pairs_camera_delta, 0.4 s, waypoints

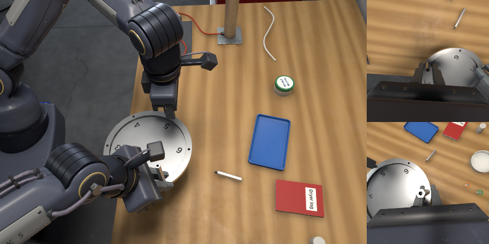R -39 121 605, 49 22 84, 43 78 -46, 14. L -28 -30 666, 7 52 85, -4 85 -52, 21. Camera 1547, -7 -53 -85

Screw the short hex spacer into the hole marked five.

R: position x=-1 y=-2 z=-1 rotation rx=+1.5 ry=-0.9 rz=+0.4 grip=-14 | L: position x=-1 y=-1 z=+0 rotation rx=-2.1 ry=-15.9 rz=-26.0
